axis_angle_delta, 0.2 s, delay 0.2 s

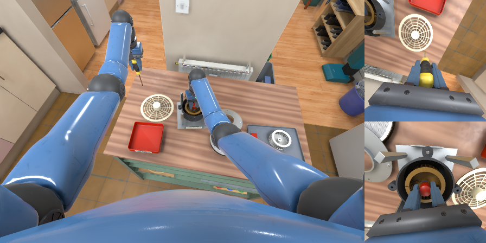R 629 -77 103, 0 0 -100, -25 97 0, 28. L 738 214 290, 0 0 -100, 1 100 0, 27. Base. Head -1 61. Camera 97 -1 873, 49 -1 -87, -2 -100 0

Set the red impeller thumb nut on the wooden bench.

right position: -0.1 -0.1 0.3; rotation: 0.00 0.00 1.00 39.6; gripper: 0.0
left position: -0.1 0.0 0.0; gripper: 0.0
base: 0.0 0.0 0.0
